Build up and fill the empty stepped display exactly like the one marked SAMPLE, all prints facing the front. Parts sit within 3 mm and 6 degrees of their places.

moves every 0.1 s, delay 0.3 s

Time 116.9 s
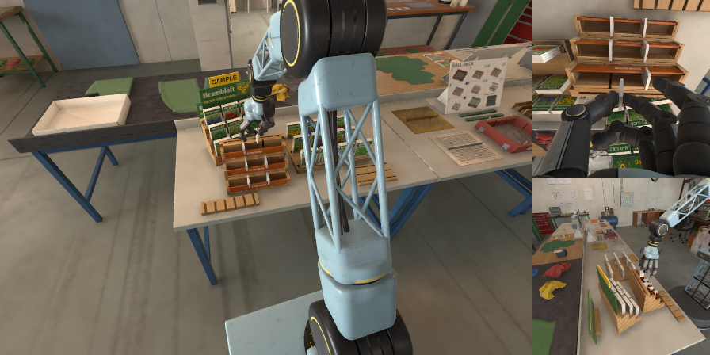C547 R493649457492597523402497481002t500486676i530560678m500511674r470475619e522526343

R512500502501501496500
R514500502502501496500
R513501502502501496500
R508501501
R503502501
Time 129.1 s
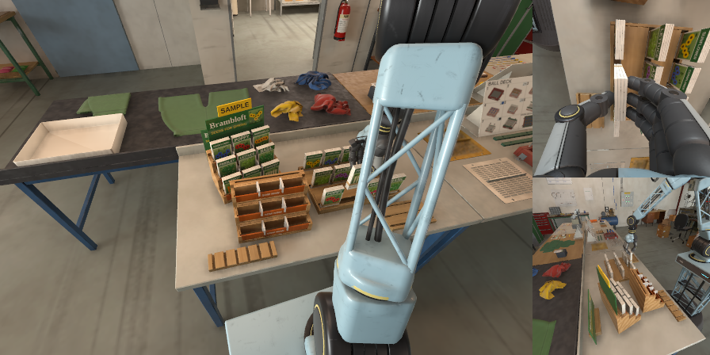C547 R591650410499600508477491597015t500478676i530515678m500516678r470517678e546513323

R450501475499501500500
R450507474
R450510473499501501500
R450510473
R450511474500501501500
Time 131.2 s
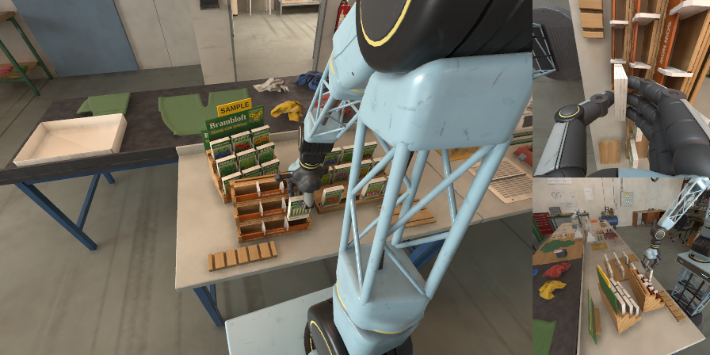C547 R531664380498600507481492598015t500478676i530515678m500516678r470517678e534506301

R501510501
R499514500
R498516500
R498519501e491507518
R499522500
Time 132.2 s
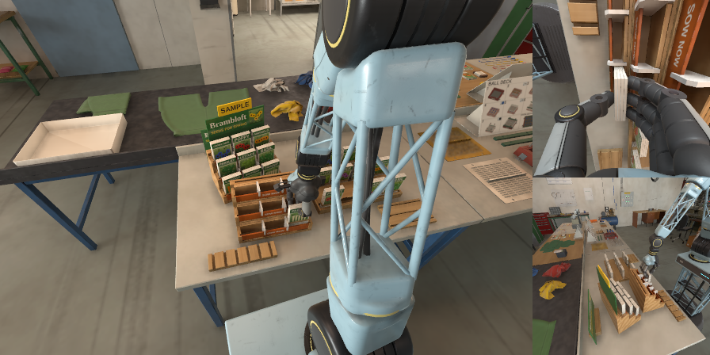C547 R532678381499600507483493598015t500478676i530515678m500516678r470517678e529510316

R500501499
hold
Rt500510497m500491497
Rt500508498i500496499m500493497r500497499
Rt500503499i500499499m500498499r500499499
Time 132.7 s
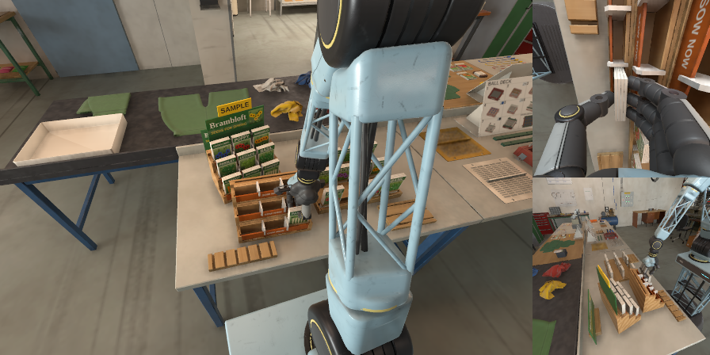C547 R532680381499600508483492598015t500478676i530515678m500516678r470517678e529511318

Rt500500499i500501500m500501500r500501500
Rt500499500
Rt500499500i500501500m500501500r500501500
Rt500499500i500501500r500501500
Rt500497500i500503500m500503500r500503500
Rt500493500i500508500m500508500r500507500
Rt500490500i500512500m500511500r500510500
Ri500511500m500510500r500509500
Rt500496500
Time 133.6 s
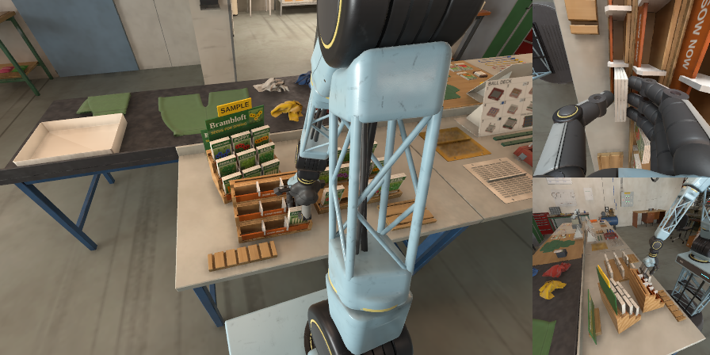C547 R532681380499600508483492598024t500474676i530520678m500521678r470522678e529511318

hold
R500498500
R500487500
R501473501
R508460505
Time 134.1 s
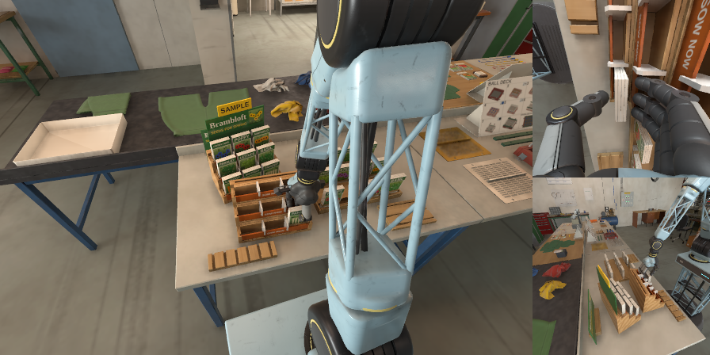C547 R532680380499600507483492598041t500467676i530531678m500531678r470531678e529511318

R517457511
R531467519
R542481525
R547494529499499500500
R549501530
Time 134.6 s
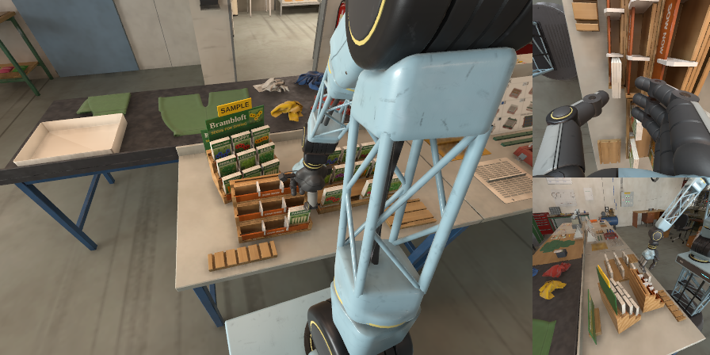C547 R539663385499600508483492598041t500467676i530531678m500531678r470531678e534506305

R549504530500499500500
R549504530
R549504531
R547504531
R545504533501499499500
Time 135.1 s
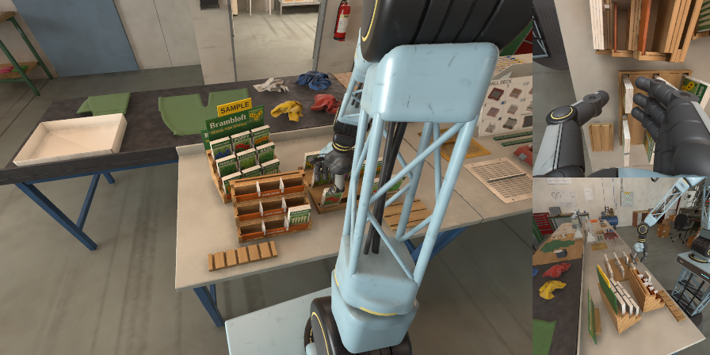C547 R563663399498600507481493598041t500467676i530531678m500531678r470531678e539511318

R544504536
R542504538501499500500e514519535
R540504540e514521535
R537504543
R536504544501499499500
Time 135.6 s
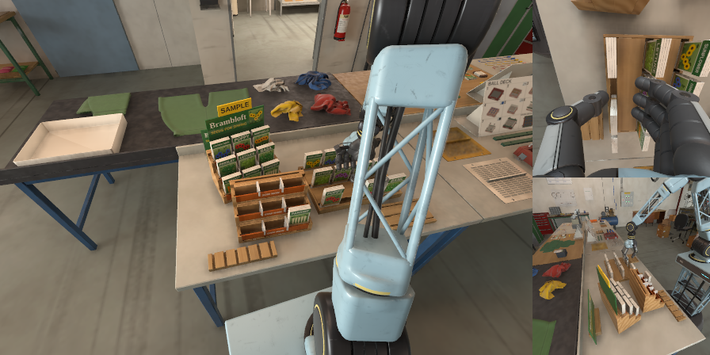C547 R587665417498600507480493598041t500467676i530531678m500531678r470531678e548519335

R533504546
R530504548
R529504549
R528504549501499500500
R528504549
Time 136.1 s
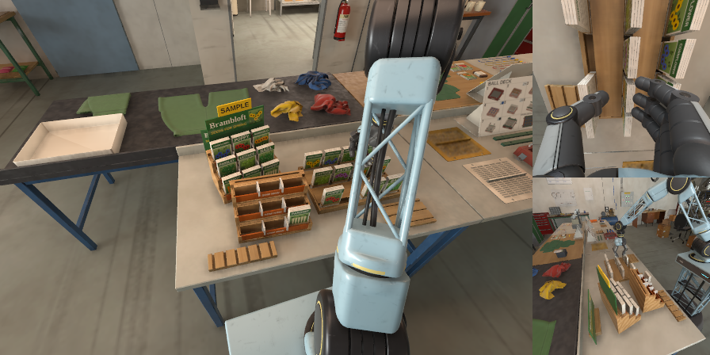C547 R605667440498600507479493597041t500467676i530531678m500531678r470531678e556533353

R528504549
R527506548
R525507545
R519510535
R513512523502499500500
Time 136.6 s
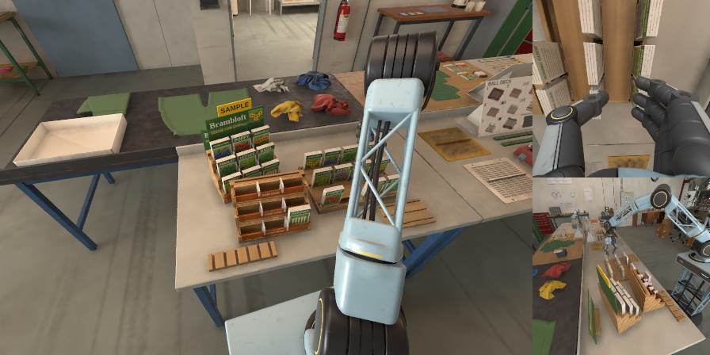C547 R619669465498600506478493597041t500467676i530531678m500531678r470531678e567553369

R506508511
hold
hold
R499500499500500499500
R500500500
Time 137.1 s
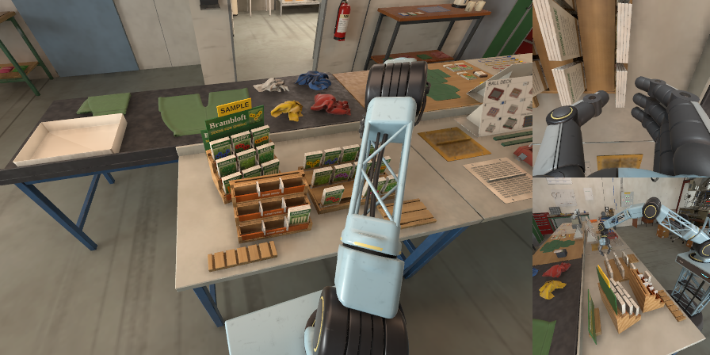C547 R625673476498600507477492597041t500467676i530531678m500531678r470531678e572565376

R500500500
hold
hold
R499507500t500504500i500496500m500496500r500496500
R499513500t500506500i500494500m500494500r500495500
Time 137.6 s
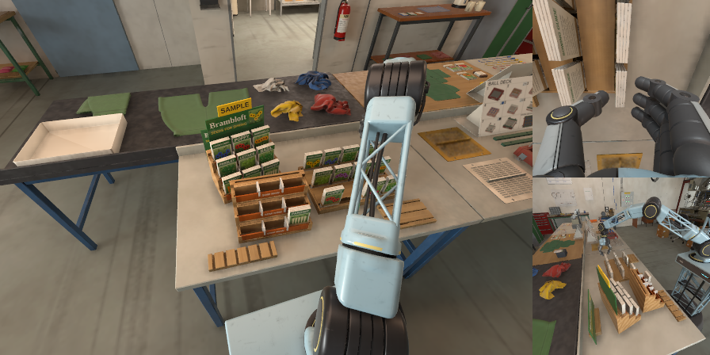C547 R625673476499600507477492597041t500467676i530531678m500531678r470531678e572564376

R499517500r500495500
R499516501t500506500i500494500m500494500r500495500
R499515500501500500500t500506500i500494500m500494500r500495500
R500514500t500506500i500494500m500494500r500495500
R500509499t500506500i500494500m500494500r500495500
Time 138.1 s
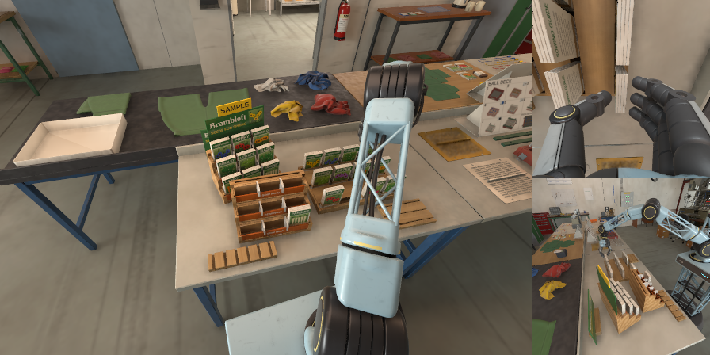C547 R625679476499600507477493597029t500472676i530525678m500525678r470525678e572567378

Rt500506500i500494500m500494500r500495500
Rt500501500i500494500m500498500r500495500
Ri500499499m500500499r500498499
Rt500506498i500498499m500497499r500498499
Rt500510496i500497498m500495498r500497498
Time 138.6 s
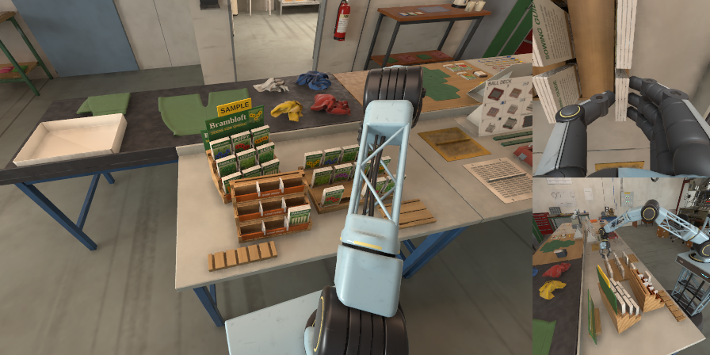C547 R625683476499600508477492597017t500478677i530517679m500518679r470519679e573568378

R500499500t500513495i500494498m500494498r500496498
R500496500t500511496m500494498r500495498
R500485500
R500472500
R500458500e495485493
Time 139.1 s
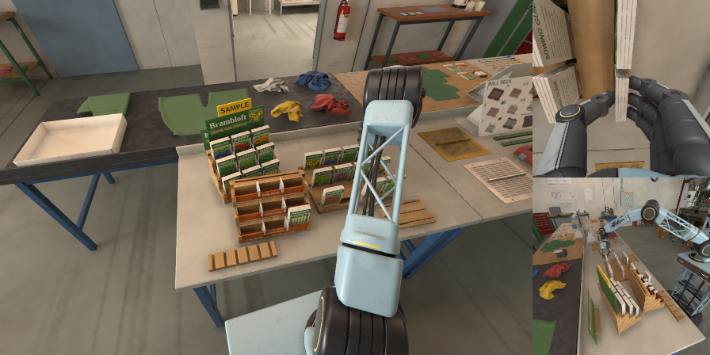C547 R625682476499600508477492597015t500479676i530517678m500518678r470518678e573568378

R500449500e494483491
R499443500e496482490
R498442499e497482489
R495445492e494477486
R489449485e489470481
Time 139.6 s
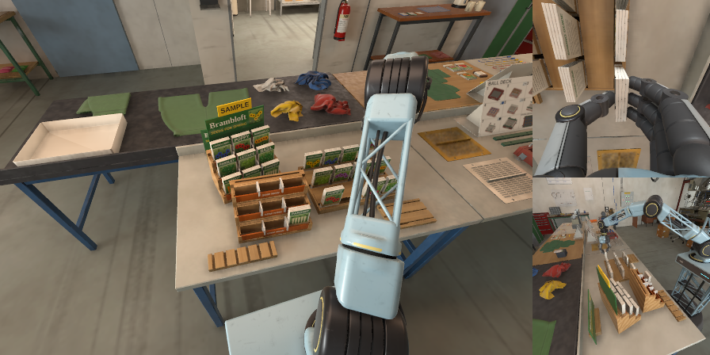C547 R625661476499600509477491597015t500479676i530517678m500518678r470518678e571560373

R480460472e482461474
R473473462
R468487456
R467495454
R467500454499501501500
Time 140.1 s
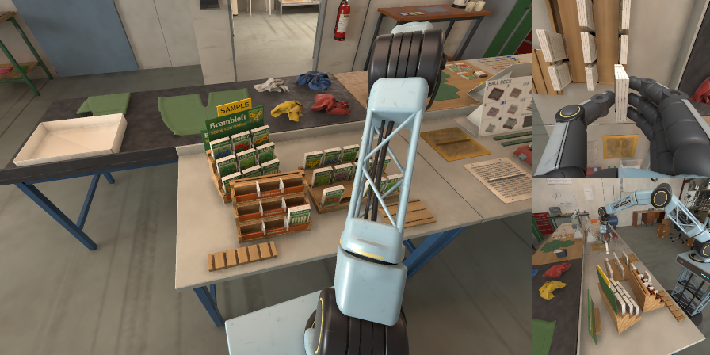C547 R617639465499600509477491597015t500479676i530517678m500518678r470518678e563542361

R467500453
R467499453
R466499453
R465499455
R464499456
